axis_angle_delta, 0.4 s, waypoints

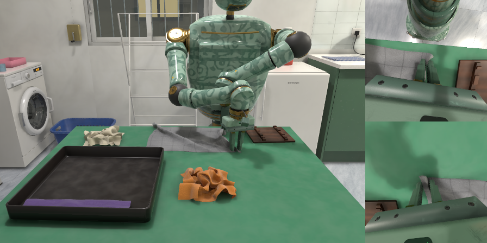R 492 10 13, 0 -2 -100, 36 -93 2, 20. L 302 -20 21, -22 2 -98, 9 100 1, 7. Base. Camera 1457 -118 479, -93 -7 -36, -7 100 -1

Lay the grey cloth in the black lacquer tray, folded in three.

right position: -0.7 1.2 -0.4; rotation: 0.66 0.65 0.39 0.9; gripper: 0.8
left position: 0.0 0.2 0.0; rotation: -0.90 -0.44 -0.05 0.3; gripper: 0.1
base: 0.0 0.0 0.0
